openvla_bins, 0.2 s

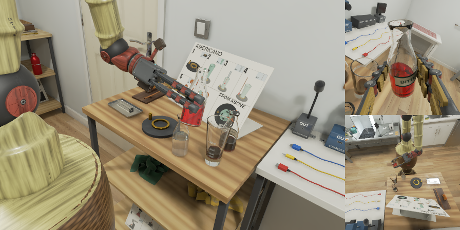R 62 -35 630, 82 54 -20, -28 7 -96, 54. Base. Camera 535, 6 -86 -50

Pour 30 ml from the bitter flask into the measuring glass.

124 160 134 119 124 132 86 128 128 128
